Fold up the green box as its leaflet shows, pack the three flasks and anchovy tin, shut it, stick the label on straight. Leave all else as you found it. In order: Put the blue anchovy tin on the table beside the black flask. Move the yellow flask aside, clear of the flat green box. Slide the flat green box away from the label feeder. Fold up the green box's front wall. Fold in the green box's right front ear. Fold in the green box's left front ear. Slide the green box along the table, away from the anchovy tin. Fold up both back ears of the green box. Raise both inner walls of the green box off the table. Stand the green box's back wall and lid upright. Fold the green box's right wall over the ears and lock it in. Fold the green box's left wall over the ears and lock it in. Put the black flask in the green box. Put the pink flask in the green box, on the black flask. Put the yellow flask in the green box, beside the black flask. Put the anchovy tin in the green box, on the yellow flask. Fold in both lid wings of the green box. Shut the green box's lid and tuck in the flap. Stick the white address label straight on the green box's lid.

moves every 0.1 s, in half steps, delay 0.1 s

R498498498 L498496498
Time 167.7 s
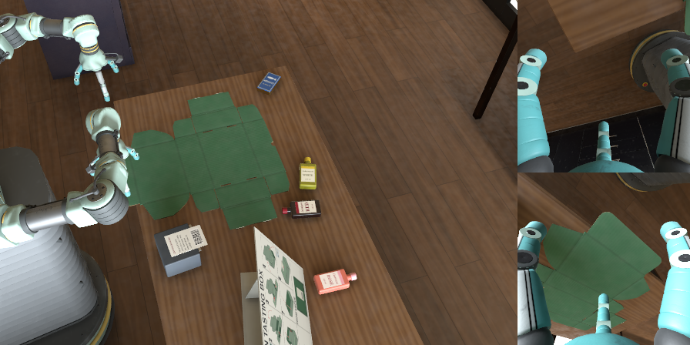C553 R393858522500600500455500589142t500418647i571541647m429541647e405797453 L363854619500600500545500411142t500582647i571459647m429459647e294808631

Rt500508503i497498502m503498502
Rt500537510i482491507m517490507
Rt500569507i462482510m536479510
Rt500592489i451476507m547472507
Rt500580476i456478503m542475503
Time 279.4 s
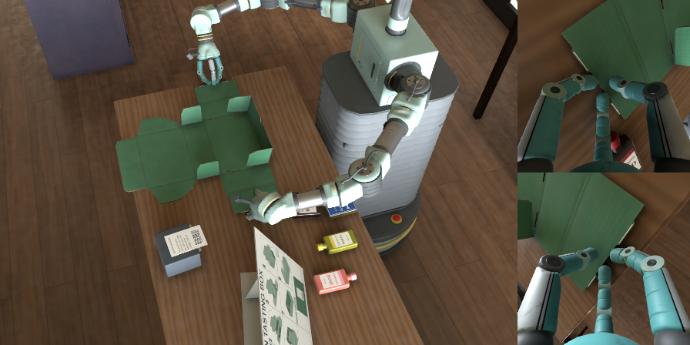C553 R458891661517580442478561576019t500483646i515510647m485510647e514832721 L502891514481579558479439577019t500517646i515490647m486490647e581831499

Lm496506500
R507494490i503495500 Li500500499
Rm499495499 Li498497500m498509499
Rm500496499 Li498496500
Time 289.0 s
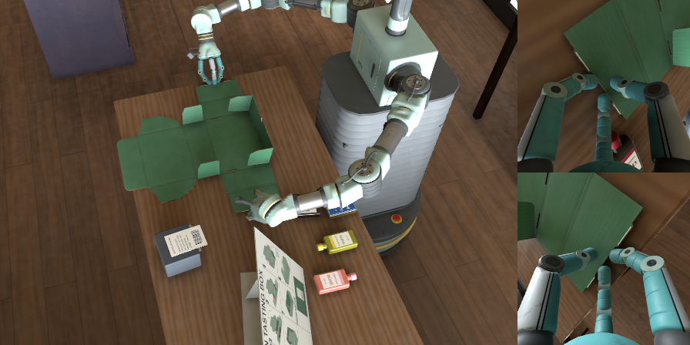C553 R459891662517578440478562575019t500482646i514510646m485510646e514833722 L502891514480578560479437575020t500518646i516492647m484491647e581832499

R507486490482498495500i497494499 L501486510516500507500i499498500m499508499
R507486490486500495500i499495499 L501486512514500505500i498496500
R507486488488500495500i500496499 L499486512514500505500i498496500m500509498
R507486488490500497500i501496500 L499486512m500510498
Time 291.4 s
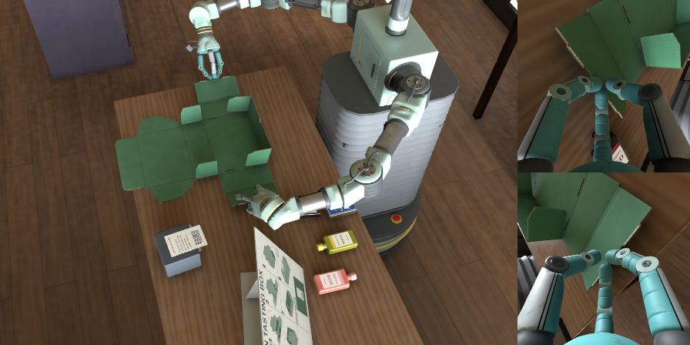C553 R459882660521569430480573566003t500490645i508504644m492506645e514833722 L502882516477569569483428567005t500512646i509495645m492494646e581831499

R505476492t500518489i477488482m522487482 L501476510t500481489m523514482
R507472492t500496504i504503504m495502504 L501474508t500503503i503497503m496497503
R507472490t500494502i504502502m496502502 L501472512t500505502i503498502m497499502
R507470486t500496501i502501501m498501501 L499470514502500500500t500503501i501499501m499500500
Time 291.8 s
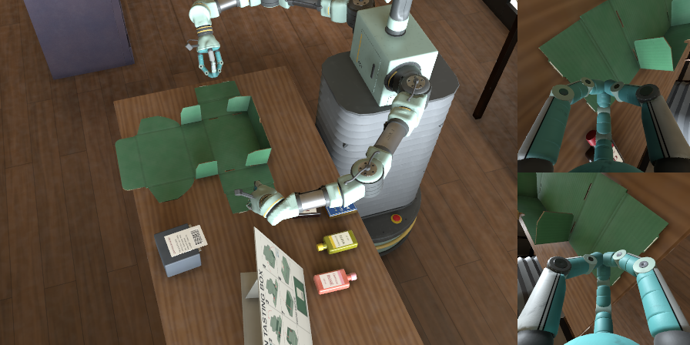C553 R460879658521568430480573565000t500491645i507503644m493504644e514832723 L501879518477569569483427567000t500509645i507497644m494497645e582830499

R507468482t500501499i499500499m501499499 L497468518t500500499
R509464481t500510495i489494493m511494493 L496464522t500493497i492505495m509505495
R510462479t500518490i479489485m520488485 L496462524t500487494i485509490m515508490
R509468485t500520488i475486480m524486480 L499468520t500485492i481510487m519510487
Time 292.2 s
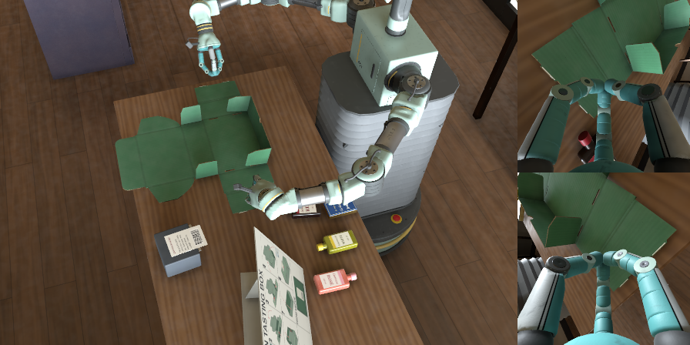C553 R461874655521568430480573565000t500492644i506503644m494503644e514830723 L500874520477568570483427566000t500509644i507497644m494497644e582828498

R507478488t500513492i483490487m517490487 Lt500492496i489506493m511506493
Rt500506497i491495494m509495494 L502488506t500499500i498501499m503501499
Rt500499500i499499499m501499499 Lt500502501i501499501m499500501
Rt500497501i502501501m497501501 L502496502i501499500m499500500
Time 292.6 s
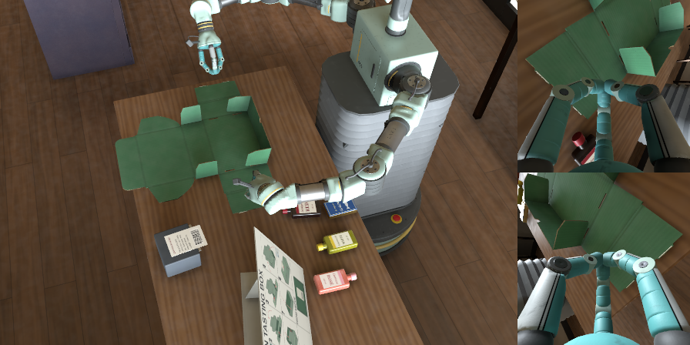C553 R461871654521568430480573565000t500492644i506502643m494503643e514828723 L500871522477568570483427566000t500509645i507497644m494497645e582826498

Lt500503501i503498502m496498502
Lt500502501
Rt500504499i496498498m505498498 Lt500501501
Rt500512494i485492490m515492490
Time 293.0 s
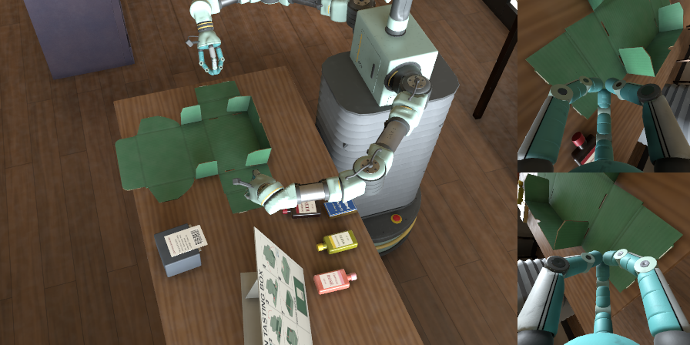C553 R461871653521568430480573565002t500490645i508503644m492503644e514828723 L500871522477568570483427566006t500511646i510495646m491496646e582826498

Rt500520488i476486481m524487481
Rt500516490i479488484m521488484 L504498502
Rt500510494i487493491m513493491 Lt500499500i499500500m501500500
Rt500503498i495497497m505497497
Rt500497501i503501502m497501502
Ri503501501
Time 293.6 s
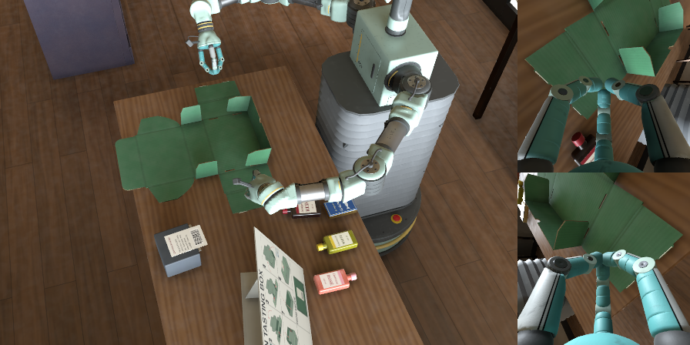C553 R461871654521568430480573565000t500491644i506502644m494502643e514828723 L500872522477568570483427566005t500511647i509495646m491495647e583826498

R502500502502500500500m498501501 L502498500496500500500t500504500i504497500m496497500
R499504512514502505500t500498501i503502501m497502501 L503504492486500497500t500507500i506496500m494496500
R496510524525502512500t500495501i506504502m494504502 L503510482472500494500
R494514532535502517500t500492501i508505502m492505502e500484502 L504514474463500491500e485466507
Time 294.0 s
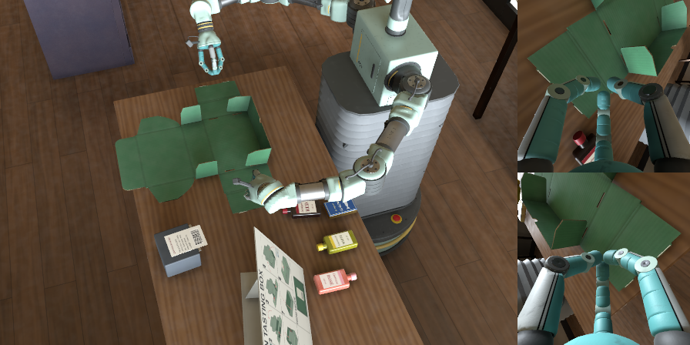C553 R461872654520571432480571568005t500489645i509504645m491504645e514828723 L500872521478570567482429568013t500515647i513493646m487493646e583826498

R493520536541502519500t500494501e500466500 L504518468457498491500e487472509
R493524534543502517500 L504520470455498489500e479462512
R494526530545502517500i501502500m499502500e493462487 L504526474455498487500e479470514
R497532520545502513500i500501500m500501500 L503530480455500485500
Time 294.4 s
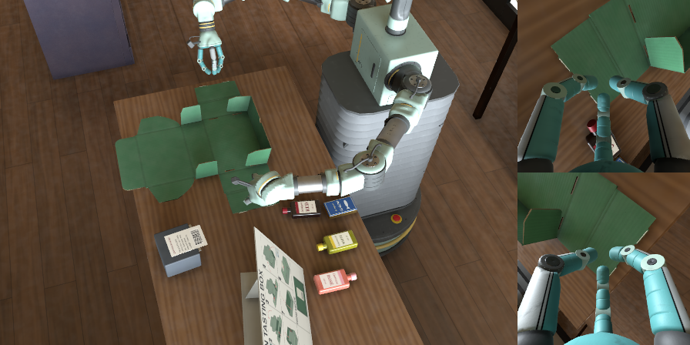C553 R459877661511587451475550583020t500482647i516508647m484508647e515822724 L501877516482587547478450584019t500517647i515491646m485491647e581820499

R497534512545500509500t500501500i499501500m501501500 L503532488455500483500
R499538508544500507500i499500500 L503538492457500483500
R500544506542500505500 L502544494461498483500
R500546504534502505500 L502546496471498486500
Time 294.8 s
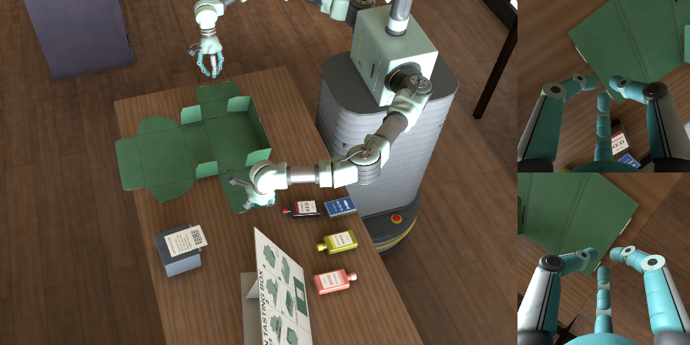C553 R458883663506596473473528592019t500483647i515509646m485509647e513819719 L501883513491596526474473593019t500517647i515491646m485491647e577816502

R502548504524500504500 L504548498479500490500
R502546502 L504546500
R502540502 L504540500494500498500
R502526500 L502526502
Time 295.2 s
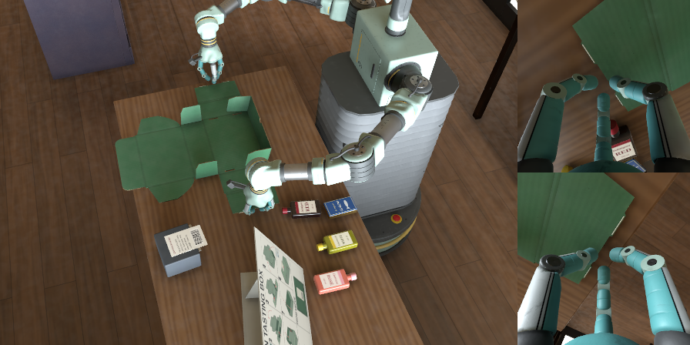C553 R458891664505598483473518595019t500483647i515509646m485509647e511820716 L501891512495598517473483595019t500517647i515491646m485491647e574818504

R504514500
L502504502
hold
hold
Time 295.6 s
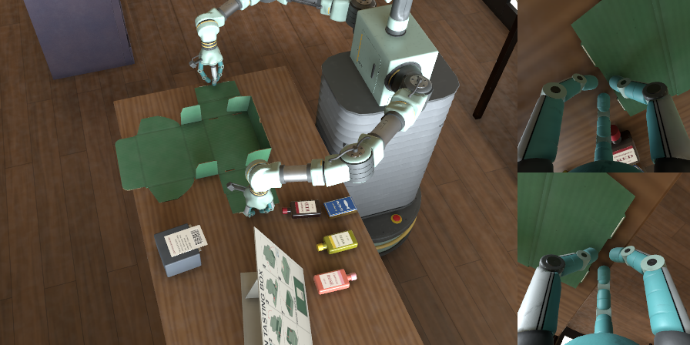C553 R458892664505598483473517595018t500483647i515508646m485509646e511821716 L501892512495599517473483595019t500517647i515491646m485491646e573819504

R505504492 L499502508
R507504484 L497502516
R508504479i500501501m499500501 L494500522
R508504477498500500500 L494500524502500502500i501500501m499500501
R507504481492500497500m498499501 L497500520508500503500
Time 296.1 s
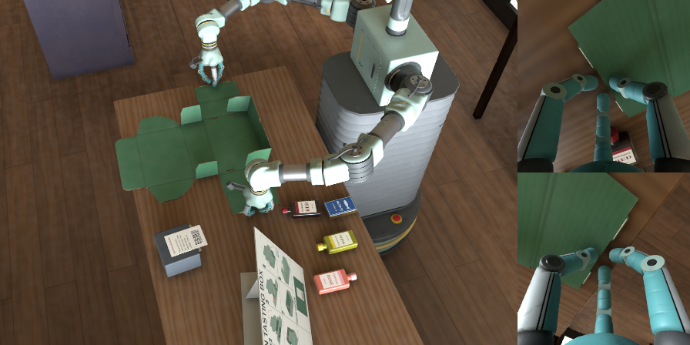C553 R458892662505599483473517595018t500483647i514509646m486509646e511821715 L501892514495599516473483595018t500517647i514491646m486491646e573819504

R507502488486500495500i502500501 L499500512514500505500m498500501
R506502494479500492500i503499501m497499501 L502500506521500508500
R504502498475500492500 L502500504525502510500
R504502498471500492500i504497501m497497501 L504500502527502512500i502503500m498503500
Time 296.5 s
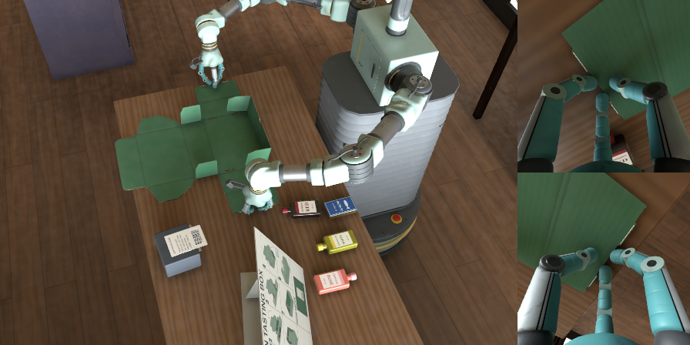C553 R459892660506597477473524593019t500483647i513511646m486511646e511823716 L500892516493597523473476593020t500517647i514489647m486489647e574821503

R504502498471500492500m496496501 L504500502527502512500
R504502498471500490500 L504502502529500512500i502504500m497504500
R504502498471500490500i505496501m496495501 L502500502529500510500i502505500m497505501
R504502498471498490500m495495501 L502500502529502510500
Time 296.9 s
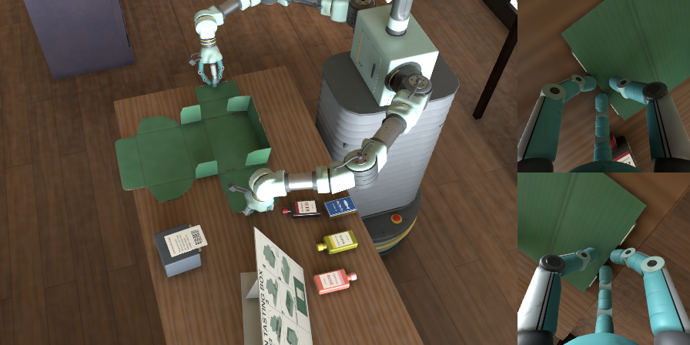C553 R459891661509593465475536590019t500483647i513511646m486511646e512826719 L500892515488593534475464590020t500517647i515489647m486489646e577824501

R504502498469498492500i505495501m495494501 L502500502529502510500i503506500
R504502498469498492500i506495501 L502498504529502512500m496505501
R504500498469500492500m494494501 L502498504529502512500m496506501
R504498496469500492500m494494502 L502496504529502512500i502506500
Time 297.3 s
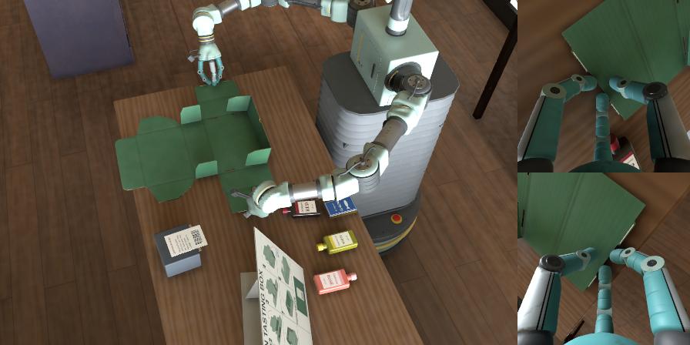C553 R458891662513587452476550583018t500483647i514510646m486510646e513829721 L501891514483587547478450584019t500517647i515490647m486490646e579828500

R504494494471500492500i506495502m493494502 L502492506529502512500m495506501
R504492494473498492500i506495502 L502490506527502512500
R507490492475498492500i506495501 L501488508525502512500i502506499
R507488492478498494500m494494501 L501486510521502510500
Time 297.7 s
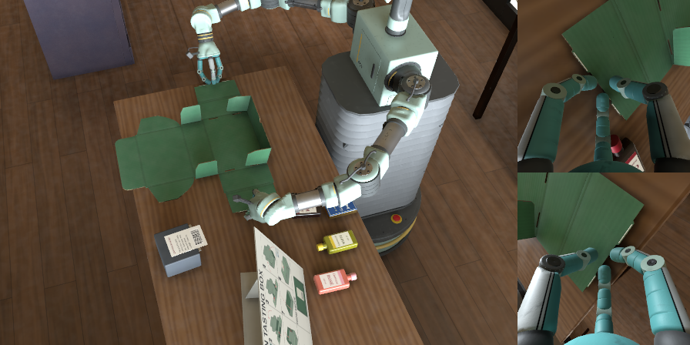C553 R458891662517578440479562575020t500483647i516509647m485509647e514833722 L501891514479578559481438576020t500517647i515490647m485490647e580832500

R507486490482500495500i503496500m496494500 L501486510518502507500i499498500m497509499
R507486490484500497500i501496499 L501486510514502505500i498496500m499511499
R507484490486500497500i501496500m499495499 L499486512512500505500m500512498
R507484490i500496500m501496498 L499486512510500505500m500512498
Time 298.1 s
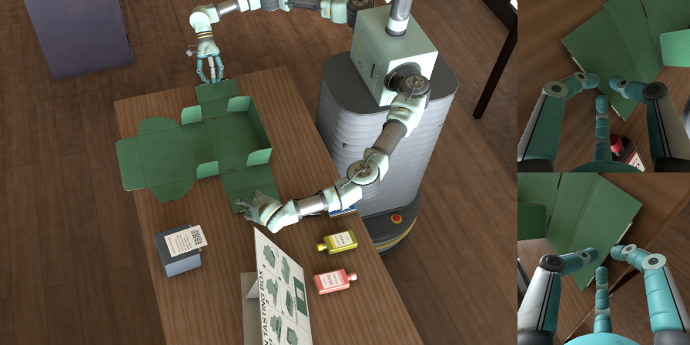C553 R458889662518571432481570569023t500483647i518509647m480508649e515835722 L501889514476571566485430570022t500517647i515493646m482487648e580834500

R509484489492498497500m502496498 L499484514508500503500m500513498
R509484487i499496500m503496497 L499482514m501513498
R509482487m504496497 L497480516m501512498
R509482487m505497497 L497480518m501511498
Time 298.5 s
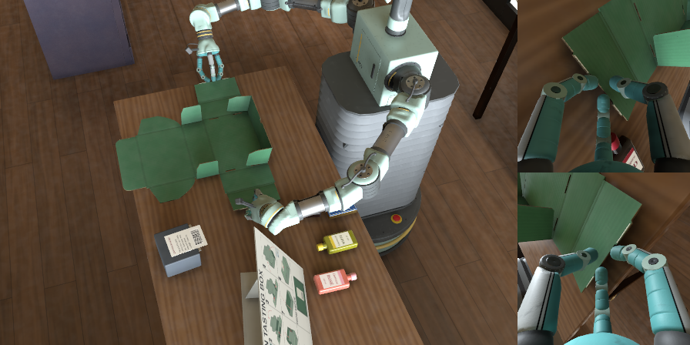C553 R458887662518569430481572567023t500483647i518508647m480508648e515835723 L501887514476569568486428568019t500517647i515492646m483491647e580833500

R509482487i498497500m506497497 L497482518504500502500
R509482485m507497497 L497482518
R507480484i498497500 L495482516m499506500
R507480484i498497500m506496497 L495480518m498504501
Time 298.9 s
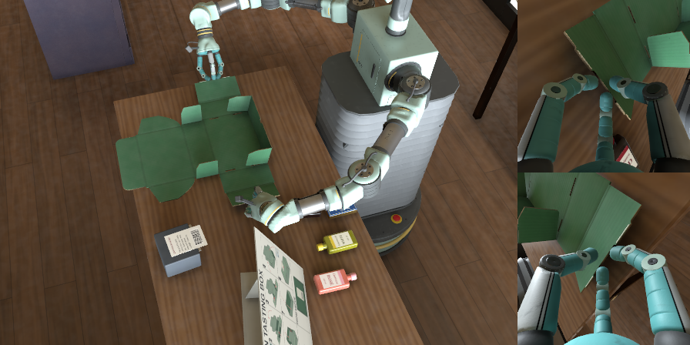C553 R458885662518569430481572567021t500483647i517508647m482509647e515834723 L501885514476569568486428568017t500517647i515492646m486496645e581832500

R509478483 L495480518m497503502
R509478483i498498500m504497498 L497480518m497502502
R509478483i499497500m499502501 L497480518m496501502
R509478483m497503502 L499478518m495500502
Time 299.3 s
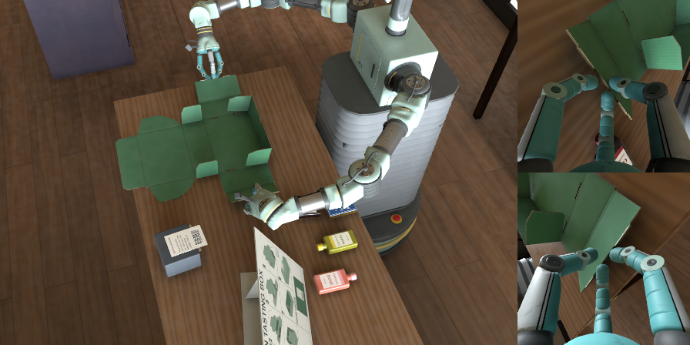C553 R459883661519569430481572566016t500483647i515509647m488505644e515833723 L500882516475568569486427567016t500517647i515492646m486498645e581831499

R509478483m497503502 L499478518m495499503
R509476483i500496500 L499478516m495498503
R509476485 L499476516m495497503
R509474483 L499476518m495496502
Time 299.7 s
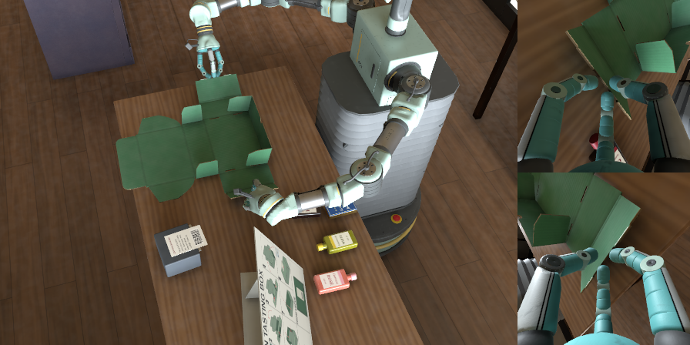C553 R459879659519569430481573566018t500483647i514509647m485508646e515831723 L500879518475568569486427567017t500517647i515492646m485497646e581830499

R509472481 L499472520m496496502
R507468481i501501500 L497470518m501496500
R507466482i501503500 L497466518m503497499
R509466481 L497466520m504499498
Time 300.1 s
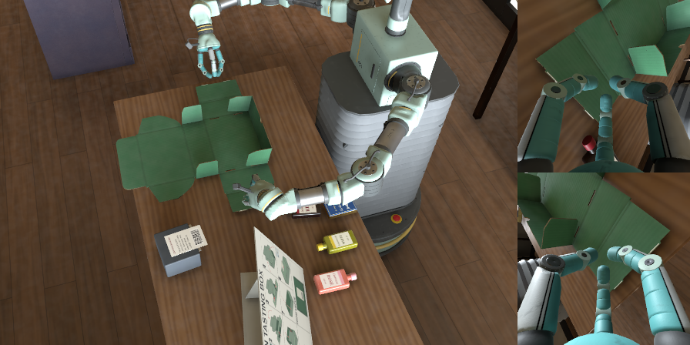C553 R460876656520568430481573566017t500483647i515506647m485508646e515830723 L499876520475568569486427567020t500517647i515492646m481493648e582828499

R510466479i500502500 L496466522m502500499
R510466477 L496466526498500500500
R510464473502500500500 L496464530
R512464469504500500500 L493464536496500500500
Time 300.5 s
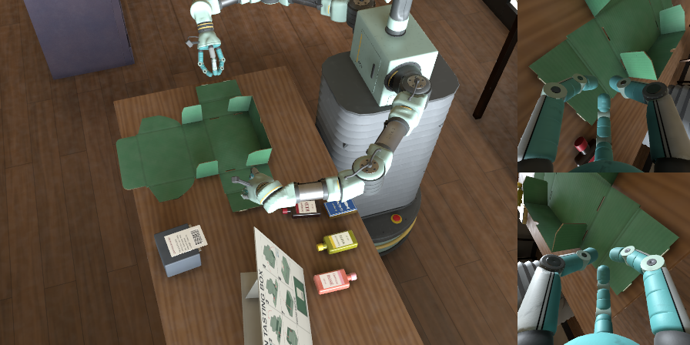C553 R461871652520568430481573566018t500483647i515509647m485508646e514827723 L498870524475568569486427567019t500517647i515492646m484491647e582825498

R513464465 L493464538
R515466465504500500500 L493464538496500498500
R513466467504500502500 L493466536496500498500
R510474477 L496474526
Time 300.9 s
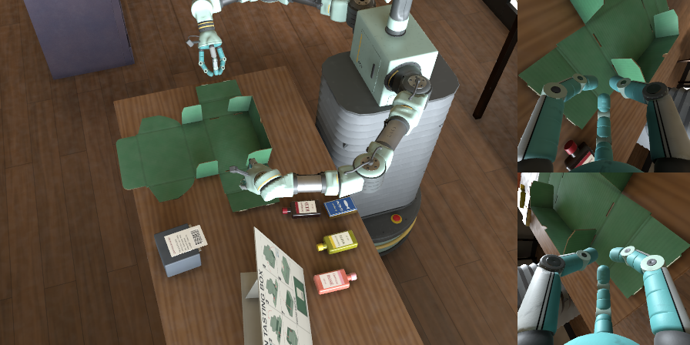C553 R462866648520570431481572567018t500483647i515509647m485508646e514825722 L497866528476570568486429568019t500517647i515492646m484491647e582823499

R507484486
hold
hold
L502496502
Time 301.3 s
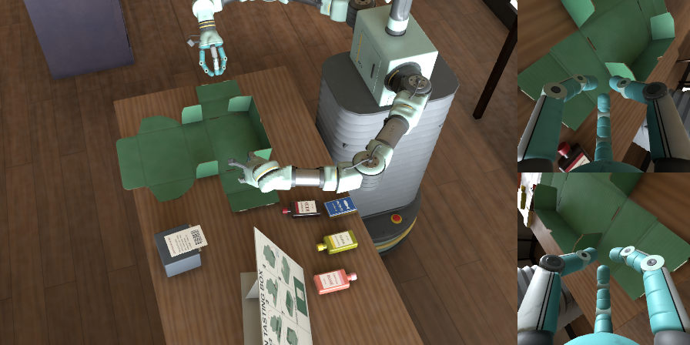C553 R463863645519571432480571568018t500483647i515509647m485508646e513824721 L496863531476571567485430569019t500517647i515492646m484491647e581822499

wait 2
R498512526514500505500 L510512477486498495500
R492528550529502510500 L516528453471498490500
R489540571541502515500 L521542431459498485500
R488546577547502518500 L523548428453498480500
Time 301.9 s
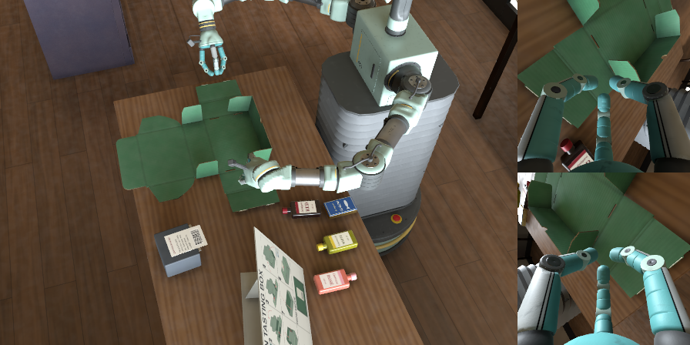C553 R463865647518575436479566572018t500483647i515509647m485508646e513823722 L497865529477574563484434573019t500517647i515492646m484492647e581821499

R489550569549502518500 L521552433451498480500
R492558558551500516500 L518558445451500480500
R493564542549500512500 L513564461451500480500e470486522
R496570528547500510500 L510570473453500480500e464492525
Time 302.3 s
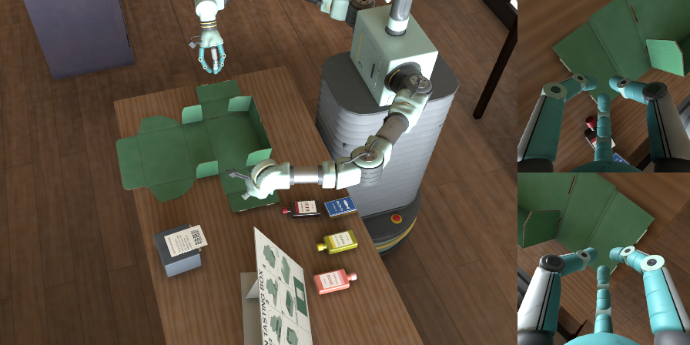C553 R460874659510590457475544586018t500483647i515509647m485508646e514819723 L500873518485590542477456587019t500517647i515492646m484492647e579817500

R497570518542500507500 L505570482461500485500e462498525
R499570512534500507500 L505570488469500488500e468514522
R500562504522500504500 L504562496479500492500e471518518
R502552500514500503500 L504552502e481522513
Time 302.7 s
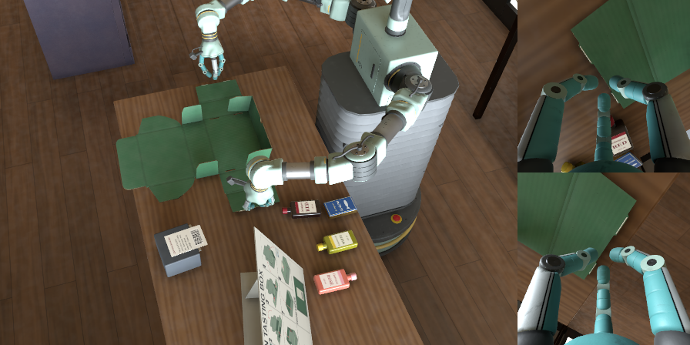C553 R459885663506598479474522594018t500483647i515509647m485508646e512819718 L501885513494598521474478594019t500517647i515492646m484492647e575816503

R502534498 L502534504e483516511
Le489514507
L502504502498500500500
hold
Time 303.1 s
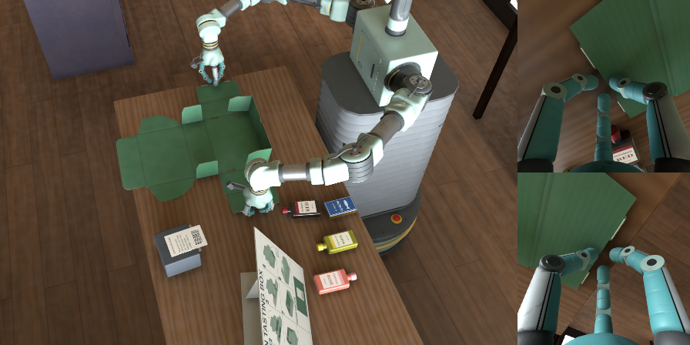C553 R459892663504599485473516595018t500483647i515509646m485508646e511821716 L501892513496599516474484595019t500517646i515492646m484492647e573819504

Rt500499500
R504500500
R504500496 L502500506
R507500490 L499500512t500501500
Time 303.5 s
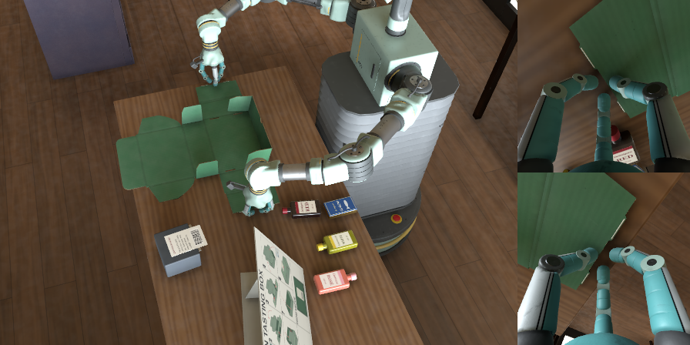C553 R459892663504599485473515595019t500482647i515509646m485508646e511821716 L501892513496599515474485595019t500517646i515492646m484492647e573819504

R507502484i501500501m499501501 L499500518
R509502481498500500500 L497500520502500500500
R507502481494500498500 L497500516506500502500
R507502484488500497500 L499500510514500505500
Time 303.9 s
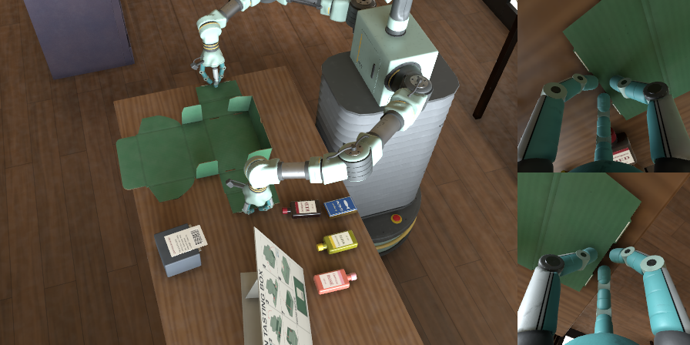C553 R460892662504599485473516595019t500482647i514509646m486509646e511821716 L500892515496599515474484595019t500518646i515491646m485491646e572819505

R505502492482500495500 L500500504520500505500
R504502496477500492500m498498500 L502500502523500508500
R504502498473500492500i503497500 L502500500527500508500i501501500
R504502500471500492500 L502500500529500510500
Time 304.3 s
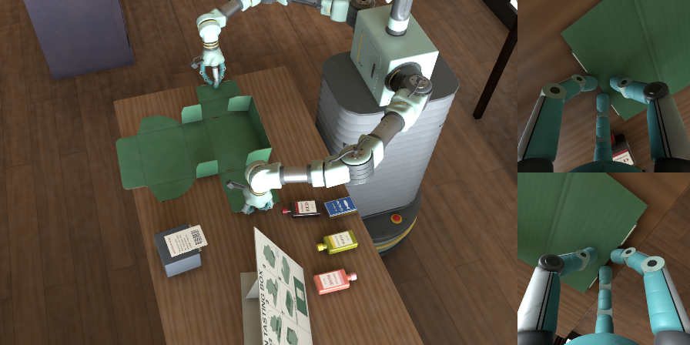C553 R460892661506597477474524594020t500482647i514511647m486511647e511823717 L500892516493597524474475593020t500518646i514490646m485490646e573821504

R504502500469500492500i503496500m498496500 L502500500529500510500i501502500
R502502500469498492500i503496501 L502500500529500510500i501503501
R502502500469498492500i503496501m497495501 L502500500529500510500m499503501
R502500498469498492500i503496501 L502500500529500510500i502504501
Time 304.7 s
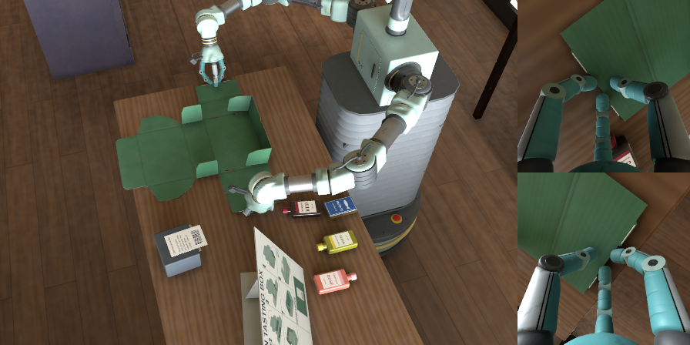C553 R460892661510592462476539589020t500482647i514510646m486510646e513827721 L500892515488592538476460588020t500518646i514489647m485490646e576824502

R504500498469500490500i504496501 L502500500529502510500
R504500498469500490500m497496501 L502500500529502510500
R504498498469500492500i504496501 L502498502529502510500i502504500m498503500
R504496498469500492500 L502496502531500510500
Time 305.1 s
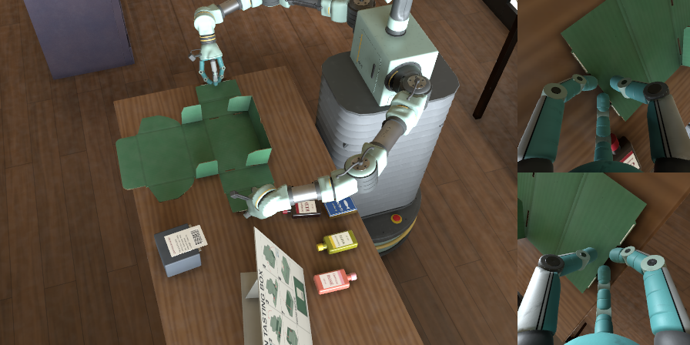C553 R460891662514585449478553582019t500482647i515509646m486509646e514831723 L501891515484584551478446582019t500518646i515490647m485491647e578828501

R504494496471500492500 L502494502529500510500
R504490496473498492500m496497501 L502490504527500510500
R504488496474498494500i503497501 L502488504523502508500
R504486494480498495500 L502486506518502505500
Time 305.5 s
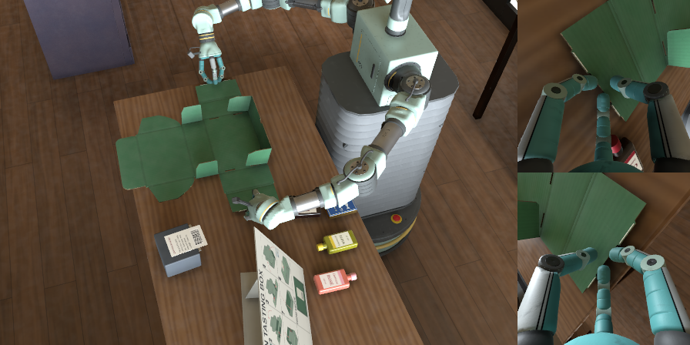C553 R460891662518576437480565573019t500482647i515508647m485508646e515834724 L501891514480575563481434573019t500518646i515491647m485491646e578832501

R504486494484500497500m496497501 L501488508514502505500i502504499
R505486492488500497500 L501486508512500503500
R505486492490500497500 L501486510510500503500
R505484490i504498501m496498501 L499484510i502504500
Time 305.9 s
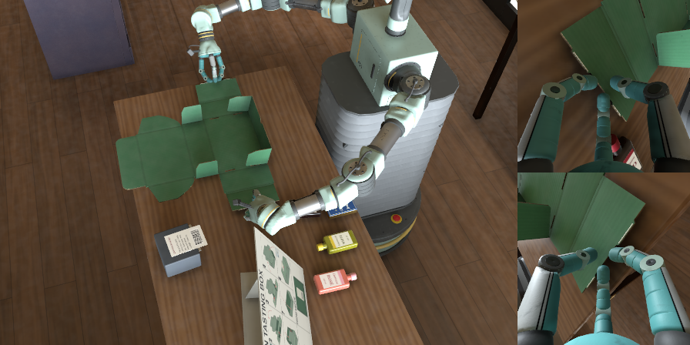C553 R460889662519570431481571568019t500482647i515508647m485508647e515836724 L501889514479570568482429568019t500518646i516491646m486492646e577834502

R505484488 L499484510m497502501
R507482488496498500500i504499501 L499482512m497502502
R507482488 L499482512m496502502
R507484488 L499482514
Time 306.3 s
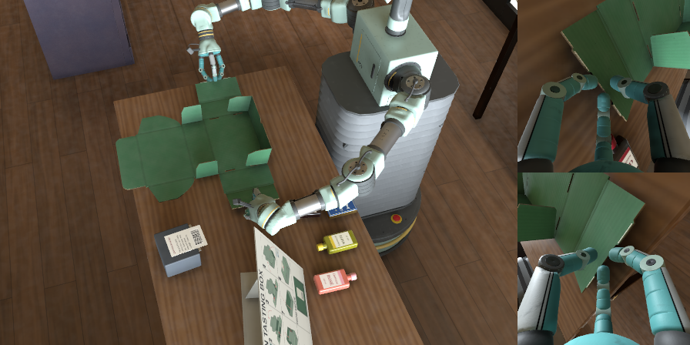C553 R460887662519569430482572567019t500482647i515508647m485508647e515836724 L501887514479569569482428567019t500518646i516492646m486492646e577834502

R507484486m496498501 L499482514i501503500m496501502
R507484486m496499501 L499484514
R507486488 L499486512m495501502
R505490488 Lm495500502
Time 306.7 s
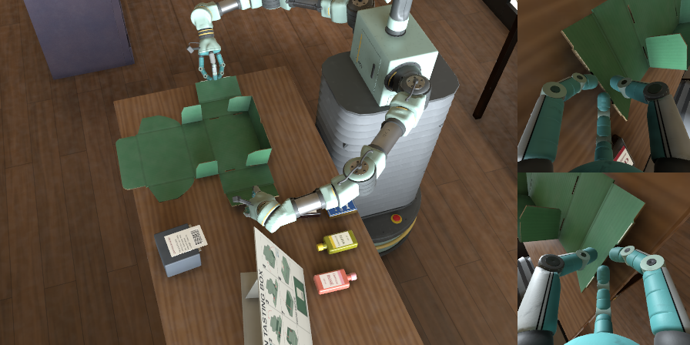C553 R460885661519569430482573566019t500482647i515508647m485508647e516835724 L500885515479569569483428567019t500518646i516492647m486492646e577832502

Ri503499501 L499494510i500502500
Lm495500502
R505496492m497499501 Lm494500502
Lm494499502
hold
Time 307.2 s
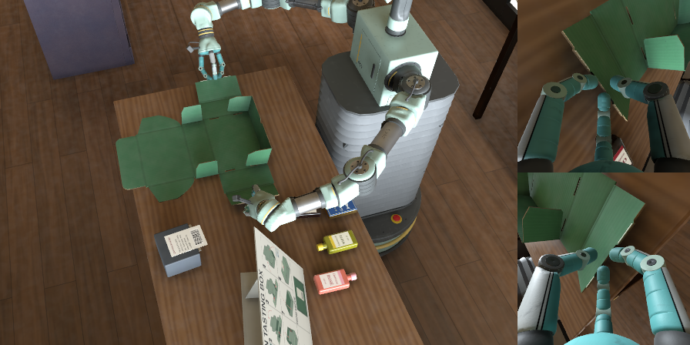C553 R460885661519569430482573566020t500482647i515509647m484509647e515834724 L500884515479569569483428567019t500518646i515492647m485492647e577832502

R507492490i503499501 L499494510
R507490488 L499492512
R507486486 L501488514
R507486486i503499501 L501486514i501501501m499501500
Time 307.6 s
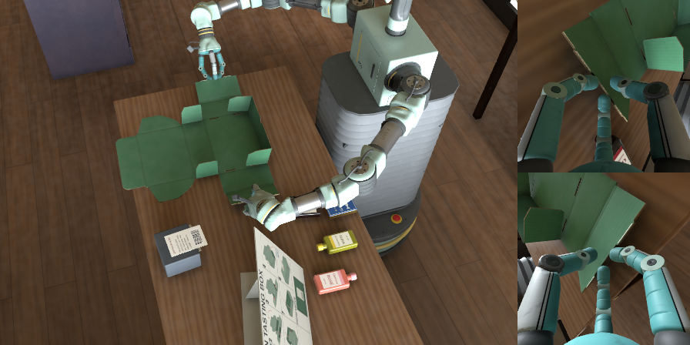C553 R460884661519569430482573566020t500482647i515509647m484509647e515834724 L500884516479569569483428567021t500518646i515492646m481490648e578832502

R507486484 L501486514m500501499
R507486484 L499486514i501500501m501501499
R507484482 L499486516m502501499
R505482488m500499500 L499482512i501500500m503500499
